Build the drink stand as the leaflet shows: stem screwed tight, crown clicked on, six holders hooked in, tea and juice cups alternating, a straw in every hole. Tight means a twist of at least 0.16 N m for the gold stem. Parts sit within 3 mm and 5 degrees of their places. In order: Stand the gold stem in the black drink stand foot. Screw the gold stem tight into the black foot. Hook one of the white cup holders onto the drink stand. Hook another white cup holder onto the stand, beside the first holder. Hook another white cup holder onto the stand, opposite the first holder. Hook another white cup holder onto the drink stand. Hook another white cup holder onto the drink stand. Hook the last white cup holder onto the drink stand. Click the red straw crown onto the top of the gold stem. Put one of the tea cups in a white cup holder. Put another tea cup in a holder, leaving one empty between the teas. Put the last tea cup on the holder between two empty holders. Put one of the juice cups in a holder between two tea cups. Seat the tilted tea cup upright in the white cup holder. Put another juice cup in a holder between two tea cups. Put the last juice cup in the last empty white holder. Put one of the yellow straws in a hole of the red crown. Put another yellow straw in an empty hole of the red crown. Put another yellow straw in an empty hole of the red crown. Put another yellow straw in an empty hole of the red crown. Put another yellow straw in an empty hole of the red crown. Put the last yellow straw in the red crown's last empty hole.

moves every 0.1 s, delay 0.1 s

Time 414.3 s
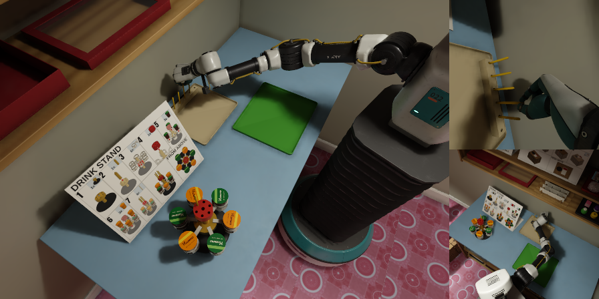C558 R452703467485588545401490488000t515538624i517555626m507544567r490541559l479541553e564656457

R507469485500498501500
R511472473501497501500
R512478468501497500500e495447513
R510486474500498499500e492453504
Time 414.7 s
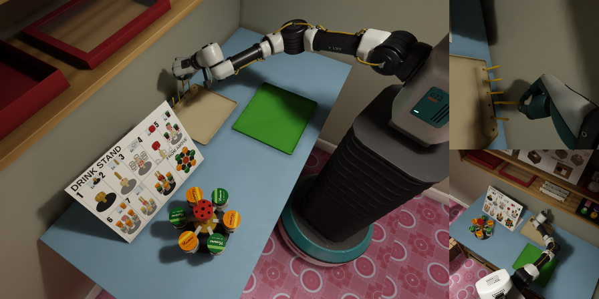C558 R454692462483588545402489485000t515538624i517555626m507544567r490541559l479541553e564641465

R506495486e495474500
Re498492499
hold
hold
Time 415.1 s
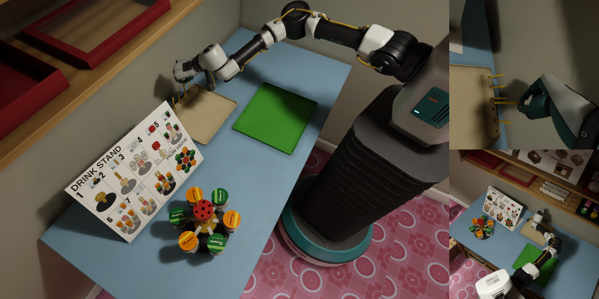C558 R456690455483588545402490484000t515538624i517555626m507544567r490541559l479541553e562629466

hold
hold
R503497499
R503497500
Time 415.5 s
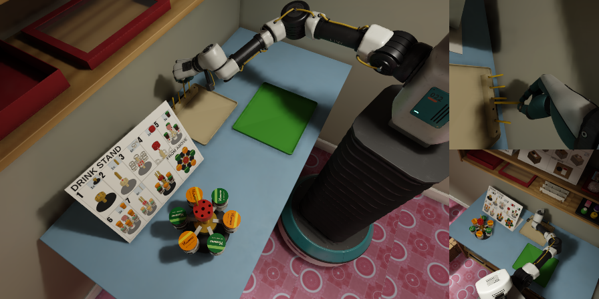C558 R455690455483588545402490484000t515538624i517555626m507544567r490541559l479541553e562629466

R502496503501500501500e506526501
R501498500
R499500492500500500500
R499501488
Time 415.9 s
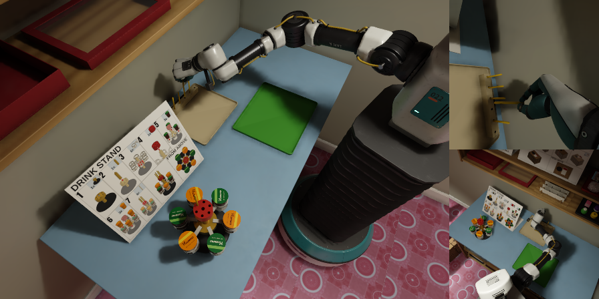C558 R455689456483587545402489484000t515538624i517555626m507544567r490541559l479541553e563637466

R499499487
R503493483
R508487474501499500500
R513480464502498500500
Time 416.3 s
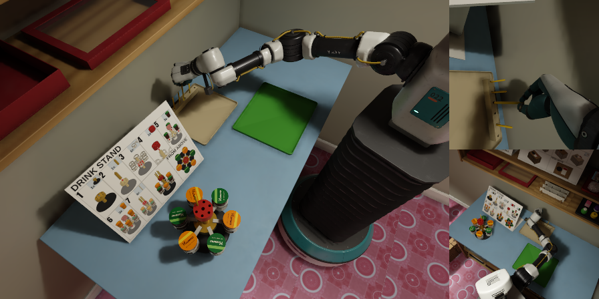C558 R454689449483587545402490483000t515538624i517555626m507544567r490541559l479541553e563650460

R517477455502497500500
R519474450502496501500
R519473448503494501500
R518473448503492500500
